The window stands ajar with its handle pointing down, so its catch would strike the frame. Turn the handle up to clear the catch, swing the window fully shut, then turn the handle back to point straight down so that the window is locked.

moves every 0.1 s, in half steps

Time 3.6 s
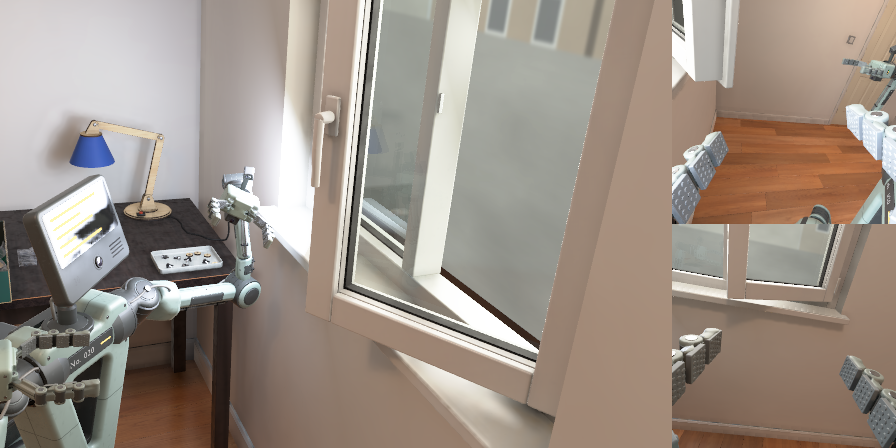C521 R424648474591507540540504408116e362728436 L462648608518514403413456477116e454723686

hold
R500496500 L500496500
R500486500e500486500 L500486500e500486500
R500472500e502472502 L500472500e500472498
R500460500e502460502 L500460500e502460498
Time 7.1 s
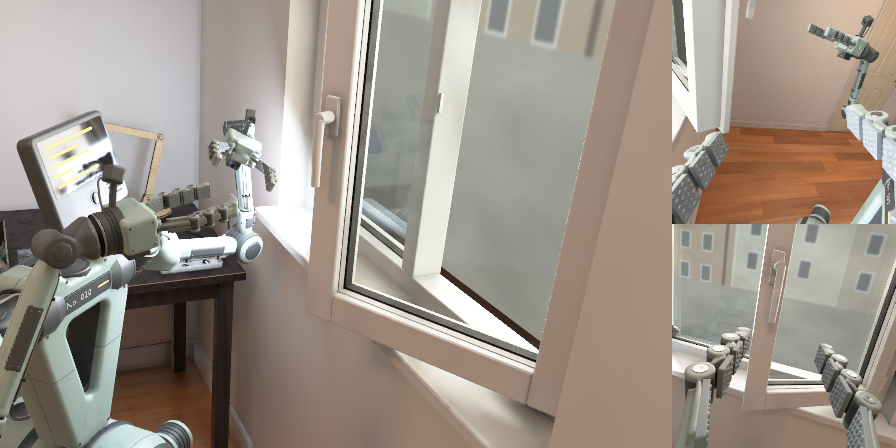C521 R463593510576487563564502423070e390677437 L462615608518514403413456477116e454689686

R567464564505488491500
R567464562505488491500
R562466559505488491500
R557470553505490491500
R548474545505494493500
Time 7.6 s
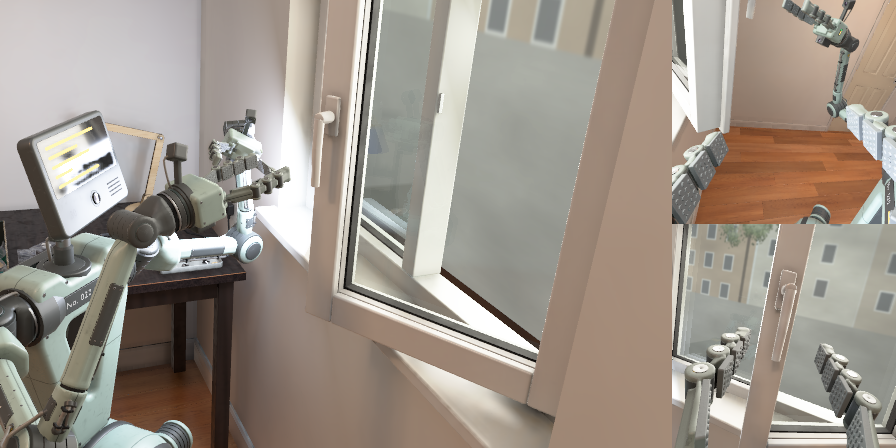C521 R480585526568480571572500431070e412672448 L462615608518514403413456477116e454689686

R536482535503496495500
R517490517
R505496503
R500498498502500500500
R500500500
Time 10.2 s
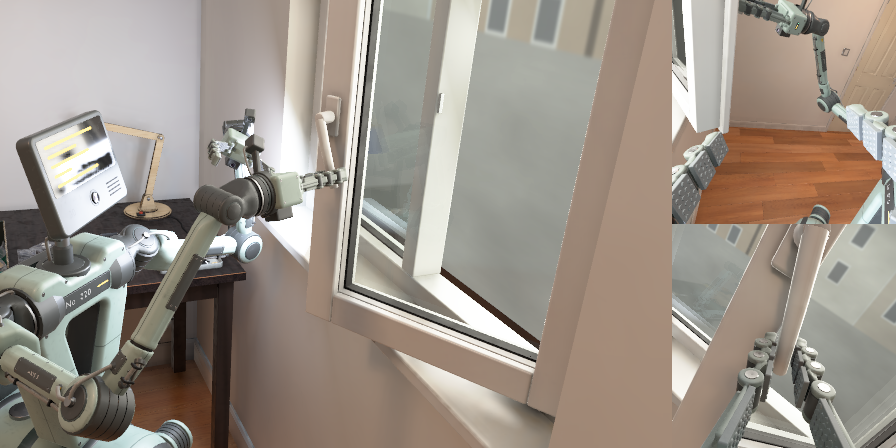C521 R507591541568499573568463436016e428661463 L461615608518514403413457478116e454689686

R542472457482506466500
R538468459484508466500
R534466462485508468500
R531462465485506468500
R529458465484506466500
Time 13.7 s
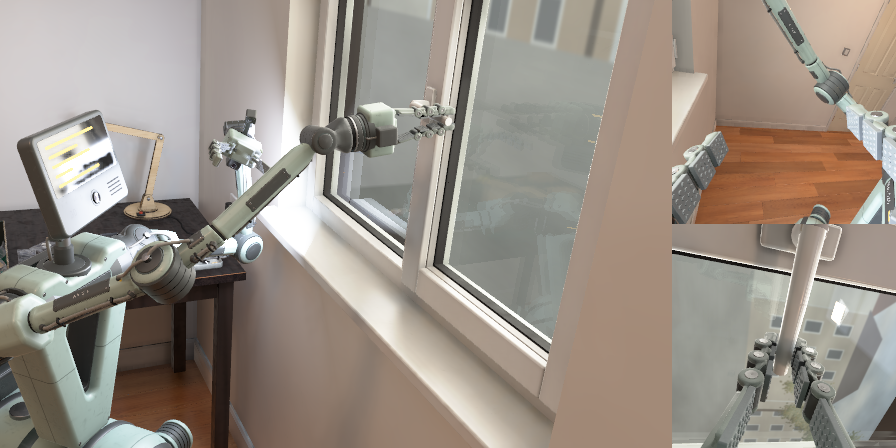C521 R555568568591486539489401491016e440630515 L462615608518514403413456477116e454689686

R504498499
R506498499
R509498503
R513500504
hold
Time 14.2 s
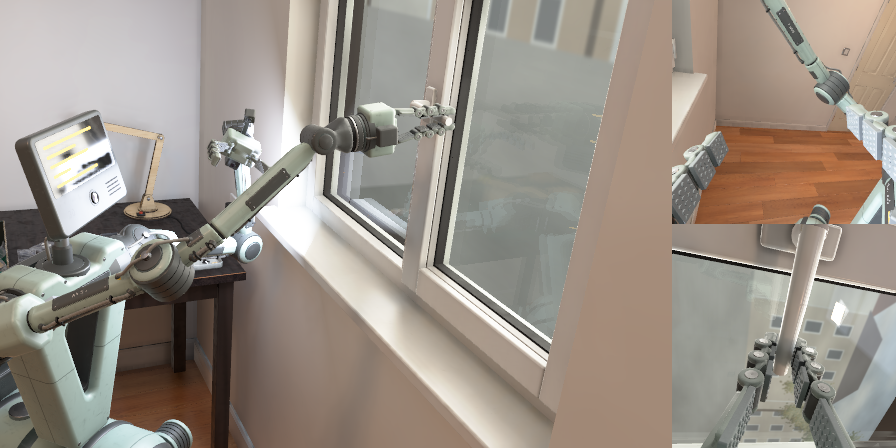C521 R555568568591487539489401491016e440630516 L461615607518514403413457477116e454689686

R513500504502502502500
hold
R513500504502500500500
hold
hold
R513502504
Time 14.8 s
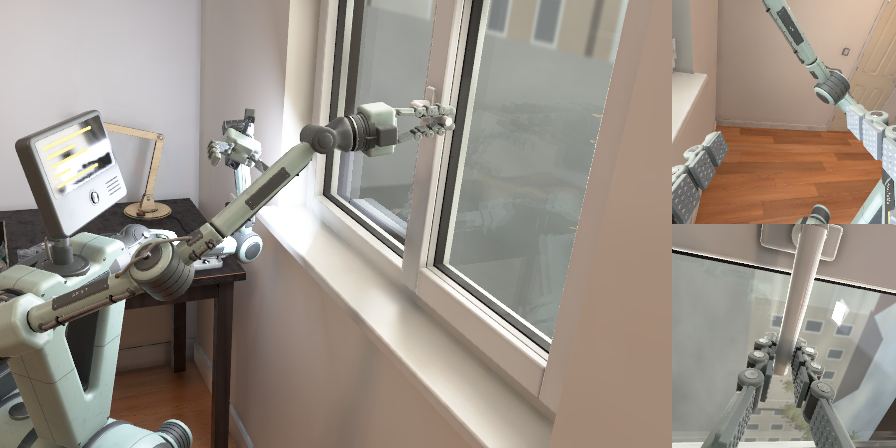C521 R555568568591487539489401492016e440629516 L461615607518514403413457477116e454689686

R511510504507500503500
R511520506511502508500
R508538511521500515500
R507556517532500521500
R508566523534498523500
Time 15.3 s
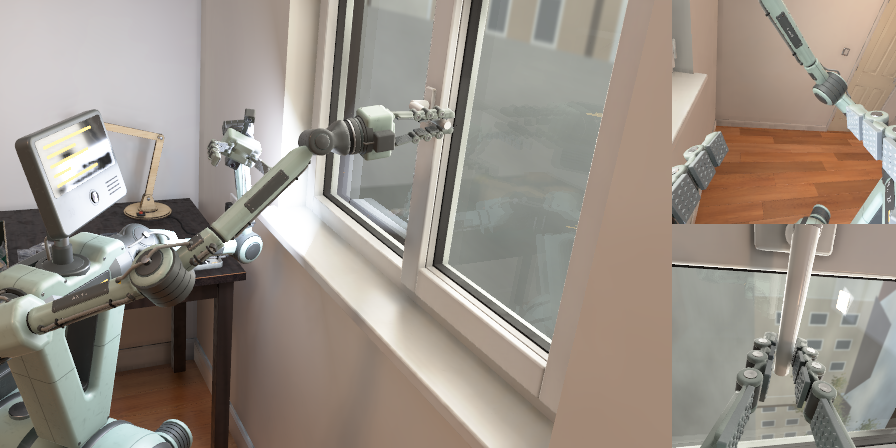C521 R555570568593486535494403477017e441632514 L461615607518514403413457477116e454690686

R507564531534496523500
R506562537534496525500
R503558542534496523500
R500556547536494522500
R498554551536492522500
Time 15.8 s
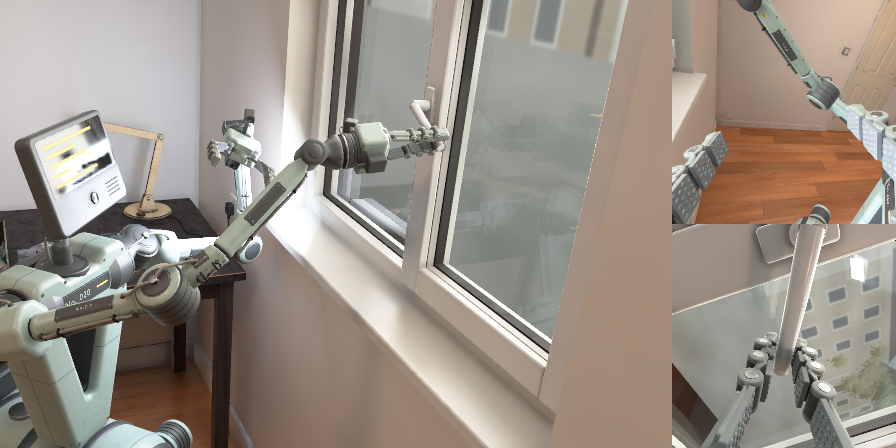C521 R554580571594489531508415447016e444639512 L461615607518514403413457477116e454690686

R497550555534492523500
R496546560534492523500
R492544564536492520500
R491540568536492520500
R489536571534490521500
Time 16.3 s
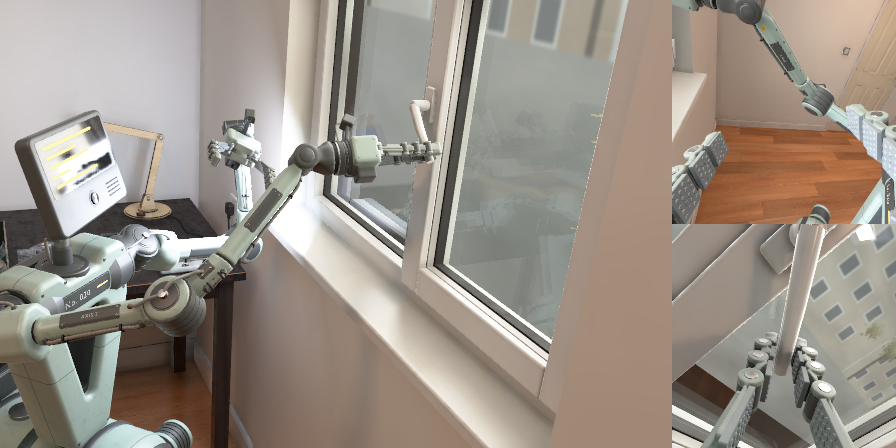C521 R551587577596494529520439423016e446644514 L461615607518515403413457477116e454689686

R488532573535490518500
R486528575535490518500
R484522578535490518500
R482518578535490518500
R480514578535490517500
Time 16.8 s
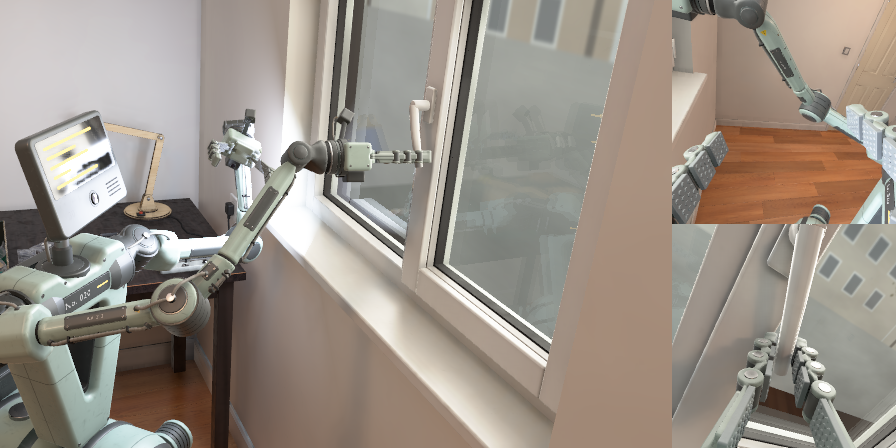C521 R548591584596500529528471408016e447648520 L461615606518515403413457477116e454689686

R482510576533492513500
R481506572528492512500
R483502568524490510500
R486500563519490507500
R486498561515492506500
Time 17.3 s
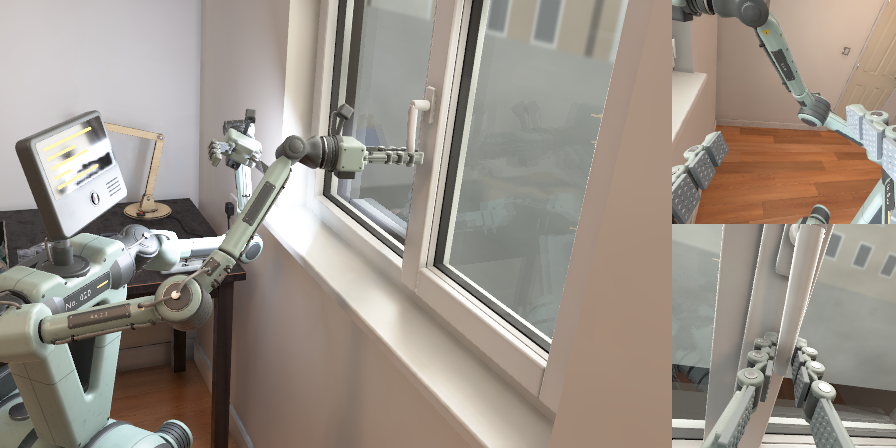C521 R545592589596504529529495405016e447648525 L462615606518515403413457477116e454689686

R487496557513492504500
R488496553
hold
R490496548504492497500
hold
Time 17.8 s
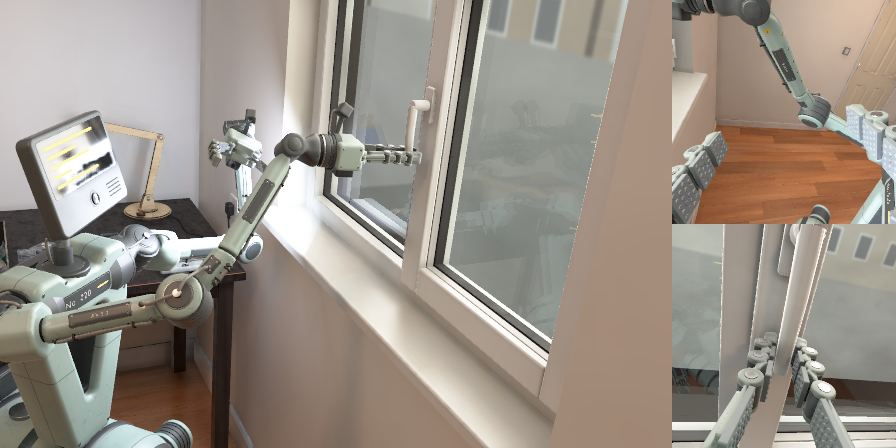C521 R545592591596505529529502404016e447648527 L462615607518515403413456477116e454689686

hold
R493502534501492496528e501500496
R497500521499496496500e497494482
R500500510497498496500e500490486
R501500504e499492484
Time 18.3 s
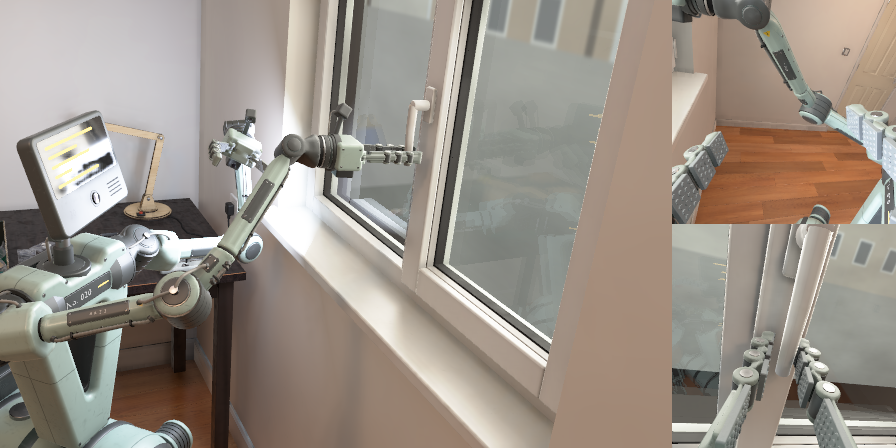C521 R544592591596504529529500404022e446647524 L462615608518514403413456477116e454689686

R499500496500500500500e497492484
R494500491500500500515e497492480
R483500493e497492472
R470500489500500500517e495490458
R447502484e492486440
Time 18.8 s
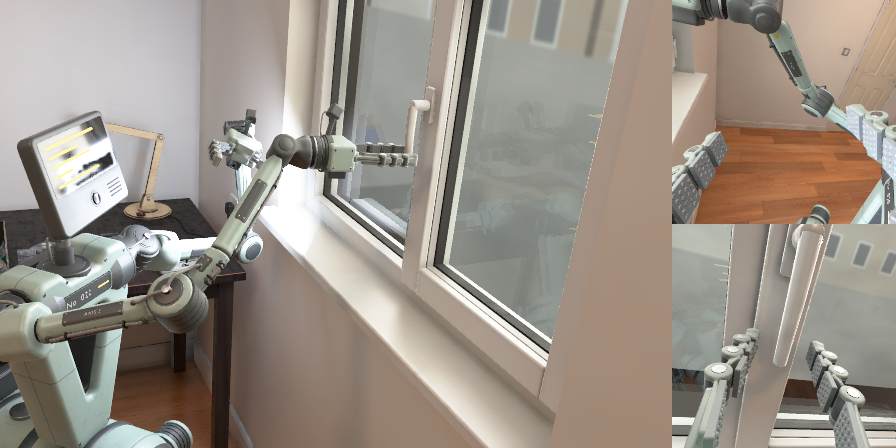C521 R539592589596503529529499404057e446644516 L462615608518514403413456478116e454689686

R429510477500500500529e493494430
R420520473
R420526471500500502522
R433524475
R452520482
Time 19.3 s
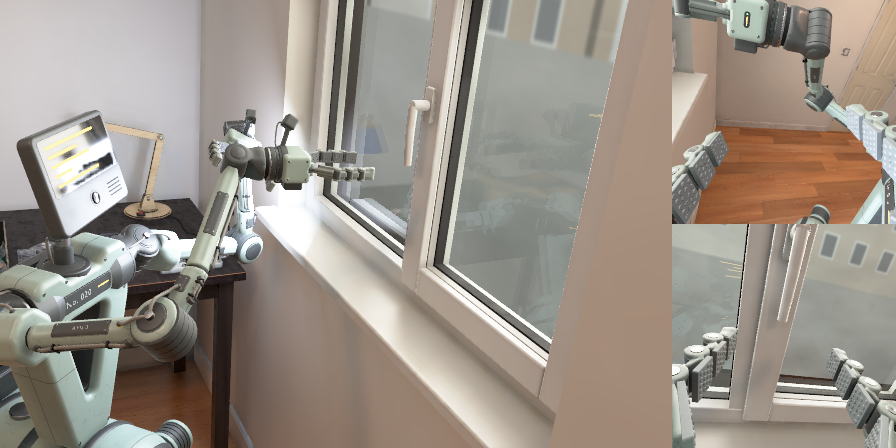C521 R519598582596502529529499404093e444647499 L462615608518514403413456478116e454690686

R476512490
hold
hold
R500500500
hold
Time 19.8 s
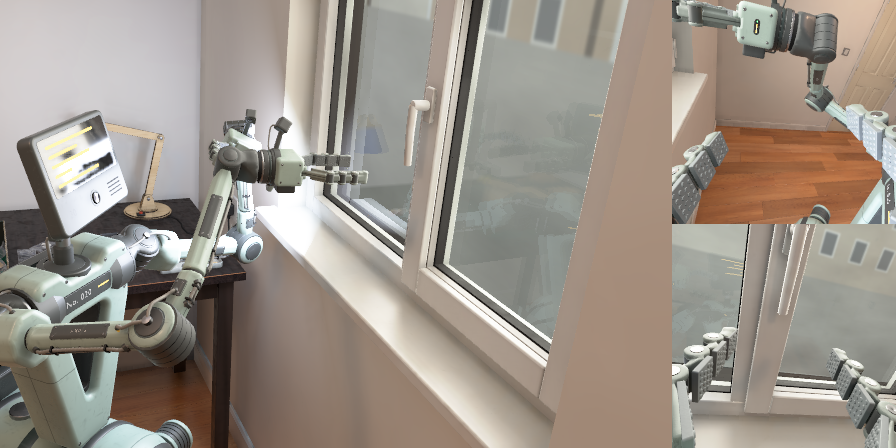C521 R517599581596503529529499404093e444648497 L462615608518514403413456478116e454689686

hold
hold
hold
hold
hold
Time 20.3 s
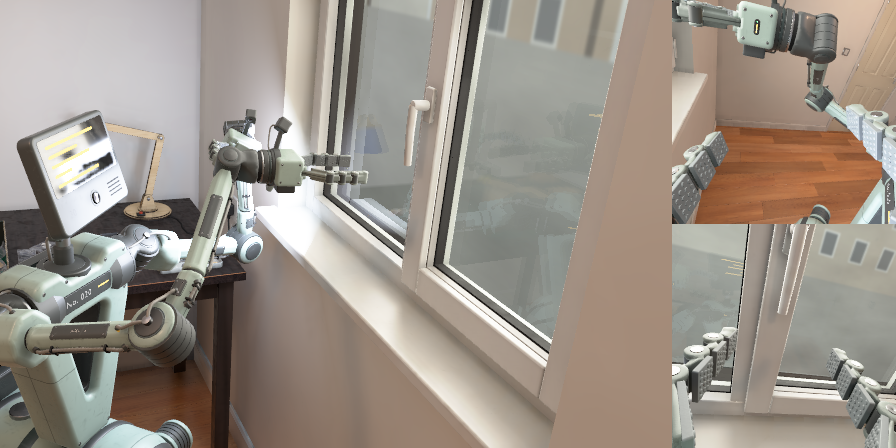C521 R517599581596503529529499404093e444648497 L462615608518514403413456477116e454689686

done
